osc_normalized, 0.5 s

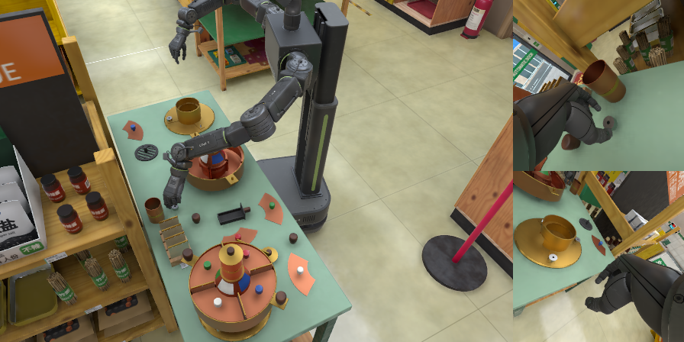R 505 -280 173, 0 0 -100, 69 72 0, 17, tips 13 19 104, 13 60 106, 6 36 62, -8 33 56, -18 33 50. L 585 471 44, 0 0 -100, -55 -83 0, 22, tips 12 -15 104, 13 -63 105, 5 -37 62, -8 -34 55, -18 -33 50. Base. Camera 453 1388 1170, -13 -66 -74, -98 18 1

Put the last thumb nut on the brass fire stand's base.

[0.000, 0.000, 0.000, 0.000, 0.000, 0.000, 0.58, 0.000, 0.000, 0.000, 0.000, 0.000, 0.000, 0.000, 0.000, 0.000, 0.000, 0.000, 0.000, 0.000, 0.000, 0.000, -0.001, -0.002, -0.102, 0.000, 0.000, 0.000, 0.47, 0.000, 0.000, 0.000, 0.000, 0.000, 0.000, 0.000, 0.000, 0.000, 0.000, 0.000, 0.000, 0.000, 0.000, 0.000, 0.000, 0.000, 0.000]
